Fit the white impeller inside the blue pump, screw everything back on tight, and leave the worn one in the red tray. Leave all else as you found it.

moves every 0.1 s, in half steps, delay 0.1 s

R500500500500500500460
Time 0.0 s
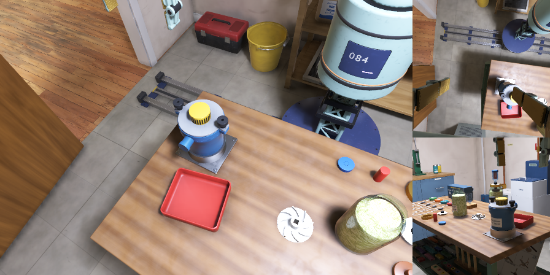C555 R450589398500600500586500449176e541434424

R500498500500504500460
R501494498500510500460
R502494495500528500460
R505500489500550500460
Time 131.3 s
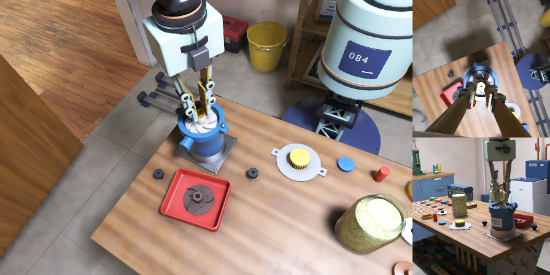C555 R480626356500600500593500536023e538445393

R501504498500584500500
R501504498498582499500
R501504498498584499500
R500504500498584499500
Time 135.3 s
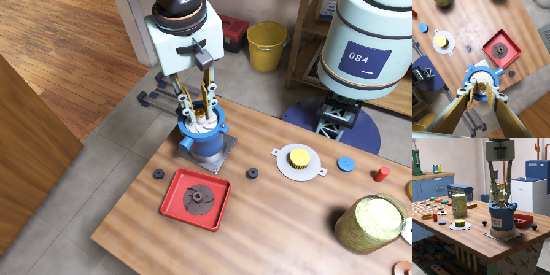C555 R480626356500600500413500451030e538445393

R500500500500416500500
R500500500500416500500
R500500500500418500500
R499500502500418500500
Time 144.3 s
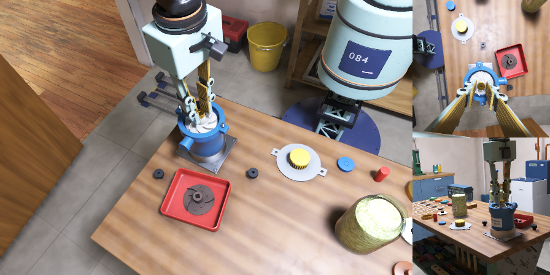C555 R480626356500600500444500417030e537445393

R500500500500418500500
R500500500500418500500
R500500500500418500500
R500500500500416500500
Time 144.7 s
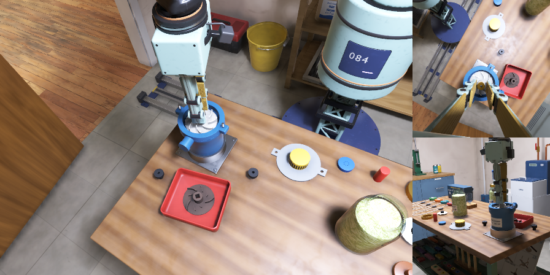C555 R480626356500600500502500400030e537445393

R500500500500416500500
R500500500500418500500
R500500500500418500500
R500500500500418500500
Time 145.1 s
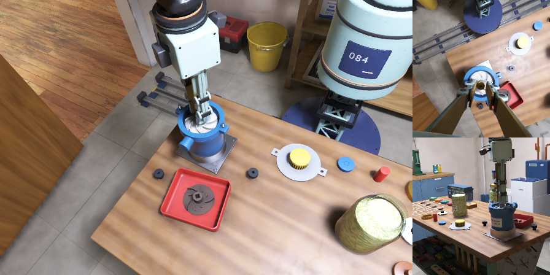C555 R480626356500600500560500420030e537445393

R500500500500418500500
R500500500500418500500
R500500500500416500500
R500500500500416500500
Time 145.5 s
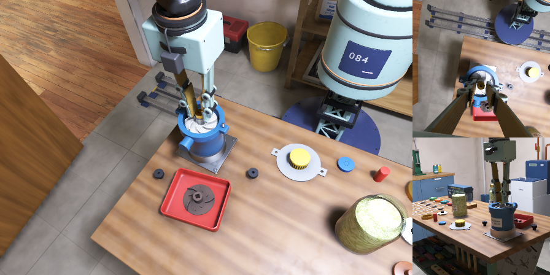C555 R480626356500600500595500469030e537445393

R500500500500418500500
R500500500500418500500
R500500500500418500500
R500500500500418500500
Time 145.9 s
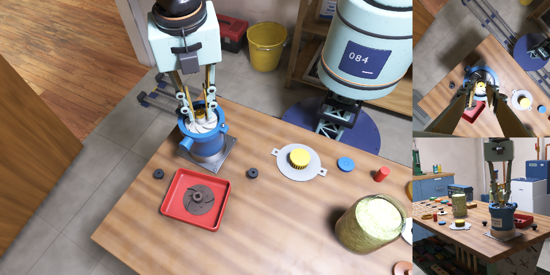C555 R480626356500600500595500530030e537445393

R500500500500418500500
R500500500500418500500
R500500500500418500500
R500500500500418500500
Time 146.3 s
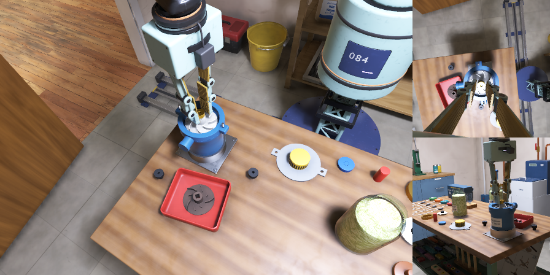C555 R480626356500600500560500580030e537445393

R500500500500418500500
R500500500500416500500
R500500500500416500500
R500500500500418500500
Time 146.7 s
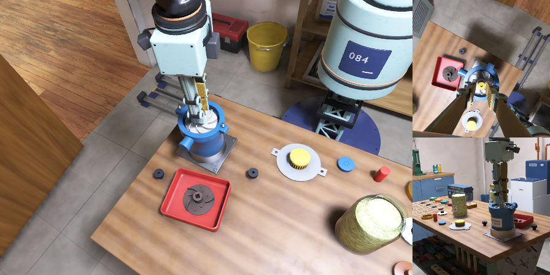C555 R480626356500600500503500600030e537445393

R500500500500434500470
R500500500500466500500
hold
hold
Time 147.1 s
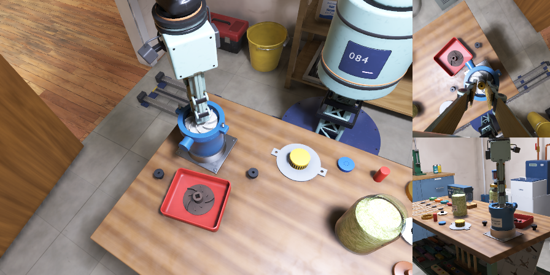C555 R480626356500600500465500594023e537445393

hold
hold
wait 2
R500500500500534500500
R500500500500568500500
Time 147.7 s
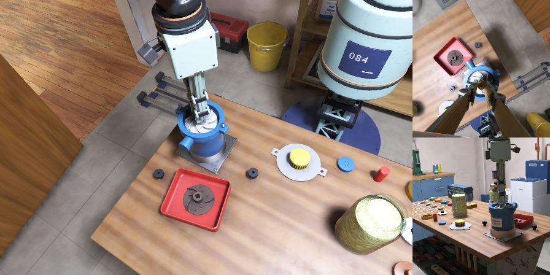C555 R480626356500600500474500596023e537445393

R500500500500584500500
R501500498500584500500
R501500498499582502500
R500500500499582502500
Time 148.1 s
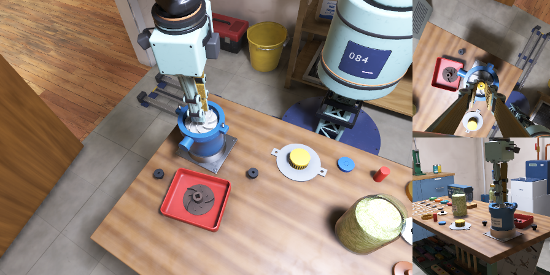C555 R480626356500600500535500594023e537445393

R500500500500582500500
R500500500498582499500
R500500500498582499500
R500500500500584500500
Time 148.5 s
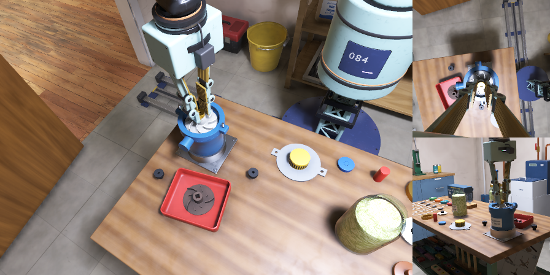C555 R480626356500600500583500557023e537445393

R500500500500584500500
R500500500500582500500
R500500500500582500500
R500500500500584500500
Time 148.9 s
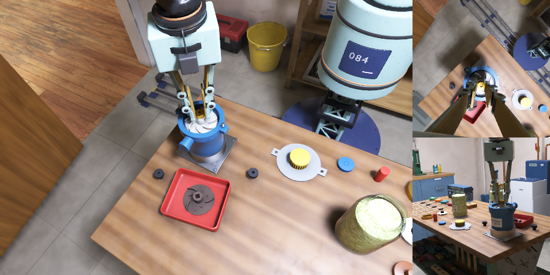C555 R480626356500600500600500498023e537445393

R500500500500584500500
R500500500500582500500
R500500500500582500500
R500500500500582500500
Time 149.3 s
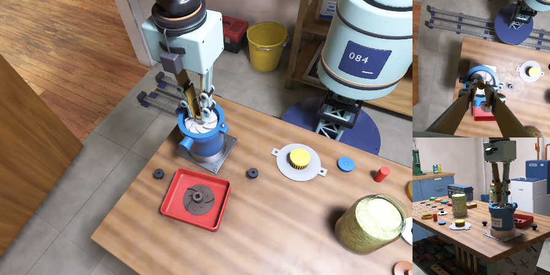C555 R480626356500600500580500440023e537445393

R500500500500582500500
R500500500500584500500
R500500500500584500500
R501500498500582500500
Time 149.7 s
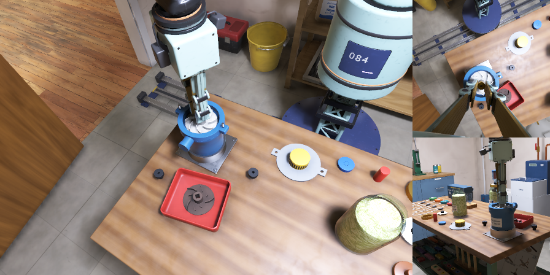C555 R480626356500600500531500405023e537445393

R501500498500582500500
R501500498500582500500
R501500498500582500500
R501500498500584500500
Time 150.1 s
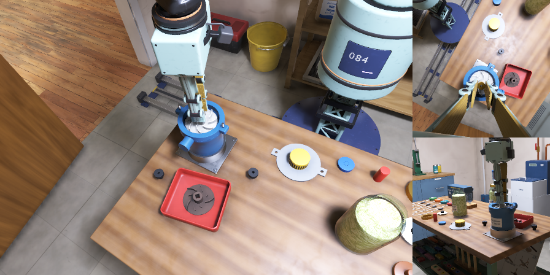C555 R480626356500600500470500404023e537445393

R501500498500584500500
R501500498500582500500
R501500498500582500500
R501500498500582500500
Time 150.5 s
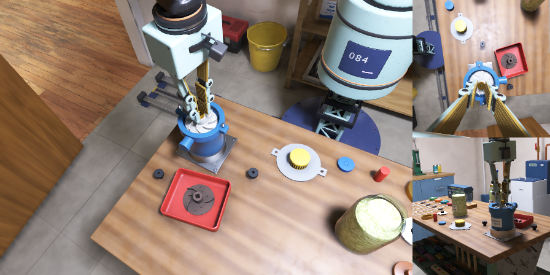C555 R480626356500600500420500440023e537445393

R501500498498582499500
R501500498498582499500
R501500498498582499500
R501500498500584500500
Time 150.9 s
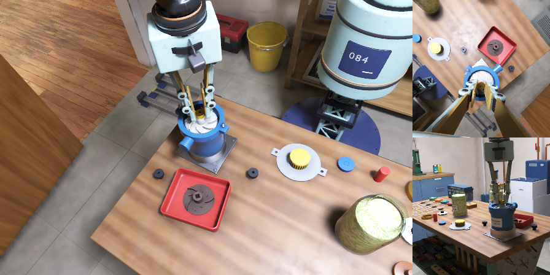C555 R480626356500600500400500496023e537445393

R501500498500584500500
R501500498500582500500
R501500498500582500500
R501500498500572500510
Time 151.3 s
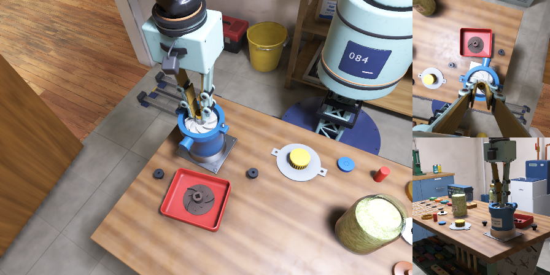C555 R480626356500600500417500555023e537445393

R501500498500542500507
hold
hold
R500500500500488500500
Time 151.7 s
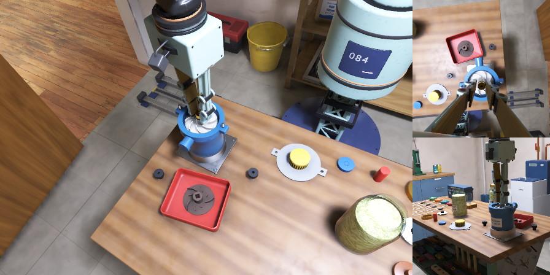C555 R480626356500600500428500570030e537445393

R500500500500460500500
R500500500500432500500
R500498500500418500500
R500498500500416500500
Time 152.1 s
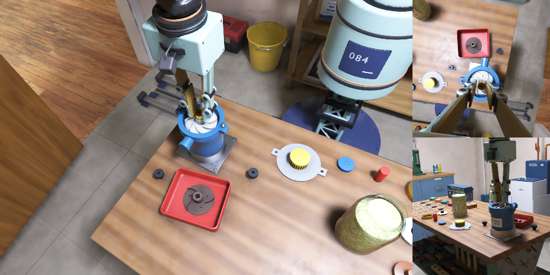C555 R480626356500600500406500534030e537445393

R500500500500418500500
R500502500500418500500
R500500500500418500500
R500500500500418500500
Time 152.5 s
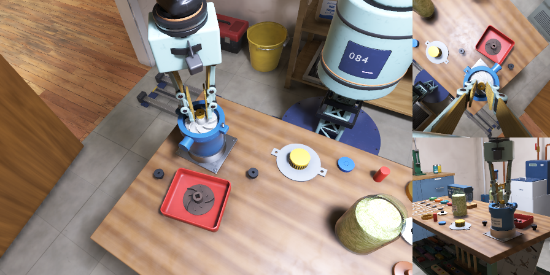C555 R480626356500600500404500473030e537445393

R500500500500418500500
R500500500500418500500
R500500500500418500500
R500500500500418500500
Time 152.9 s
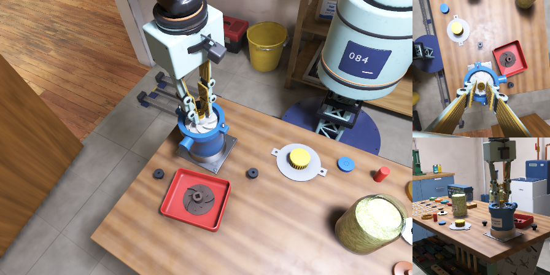C555 R480626356499600500437500423030e538445393

R498500499501418498500
R499500502501418498500
R500500500500420500500
R500500500500420500500
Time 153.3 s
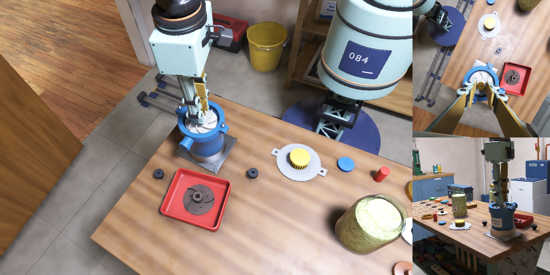C555 R480626356500600500493500400030e537445393

R500500500500418500500
R500502500500418500500
R500500500500418500470
R500498500500440500500
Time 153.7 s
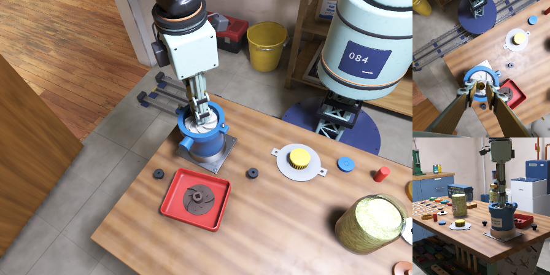C555 R480626356500600500551500414030e537445393

R500500500500472500500
hold
hold
hold
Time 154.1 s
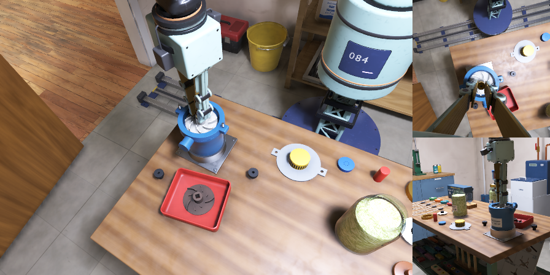C555 R480626356500600500562500421021e537445393

R500500500500536500500
R500500500500570500500
R501500498500584500500
R501500498500582500500
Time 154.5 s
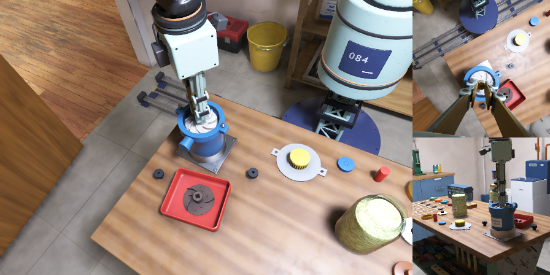C555 R480626356500600500525500403021e537445393

R501500498500582500500
R500500500500584500500
R500500500500584500500
R501500498500582500500
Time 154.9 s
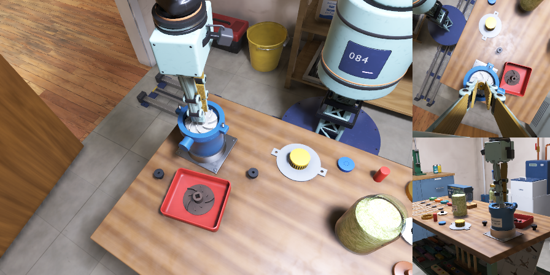C555 R480626356500600500464500407021e537445393

R501500498500582500500
R501500498500572500500
R501500498500552500500
R500500500500488500500
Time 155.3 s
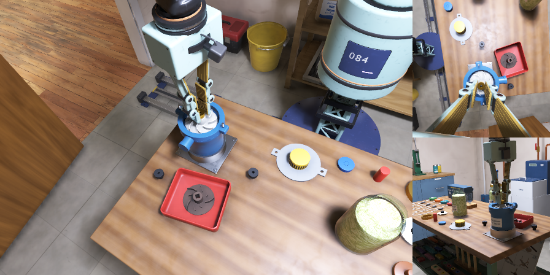C555 R480626356500600500424500435021e537445393

hold
hold
hold
hold
R500500500500532500500
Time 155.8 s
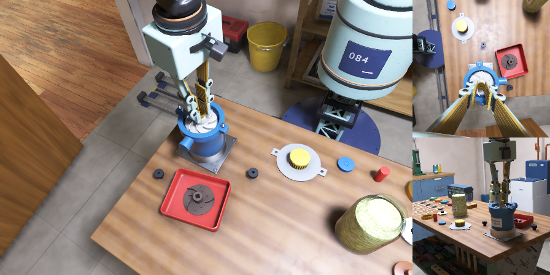C555 R480626356500600500432500426021e537445393

R500500500500568500500
R500500500500584500500
R500500500500586500500
R500500500500584500500
